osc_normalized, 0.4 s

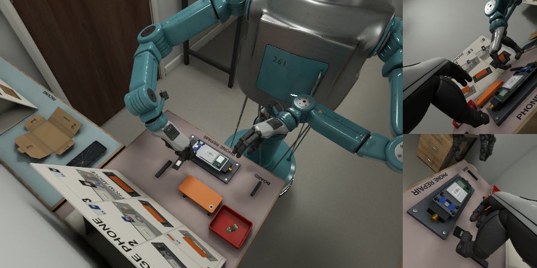R 513 -202 36, -1 1 -100, 14 99 1, 15, tips 18 26 106, 17 68 108, 6 44 74. L 430 -22 81, 61 -30 -73, -66 32 -68, 72, tips 15 -3 124, 21 -90 125, 4 -90 126. Base. Camera 858 46 739, -52 -26 -81, -48 88 2

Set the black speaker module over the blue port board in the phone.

[0.061, -0.041, -0.118, 0.000, 0.000, 0.000, 0.69, 0.001, 0.001, 0.006, 0.000, 0.000, 0.000, 0.000, 0.000, 0.000, 0.000, 0.000, 0.000, 0.000, 0.000, 0.000, -0.51, 0.000, 0.000, 0.000, 0.000, 0.000, 0.000, 0.000, 0.000, 0.000, 0.000, 0.000, 0.000]
